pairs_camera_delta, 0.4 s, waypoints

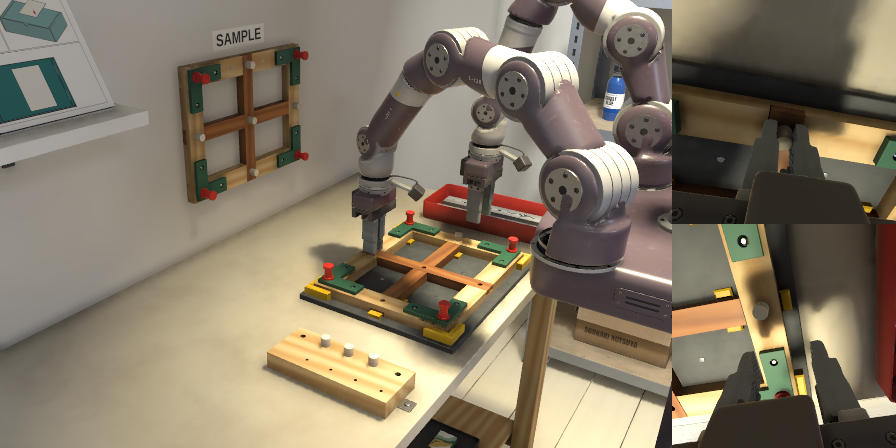R 304 -24 1456, -2 92 40, 56 -32 76, 46. L 76 43 1418, -1 92 40, 56 -32 76, 14. Base. Camera 647, 2 -91 -40

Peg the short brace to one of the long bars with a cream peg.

R: position x=+0 y=+0 z=+0 | L: position x=+0 y=+1 z=+1 rotation rx=+0.1 ry=+0.0 rz=+0.0 grip=+16
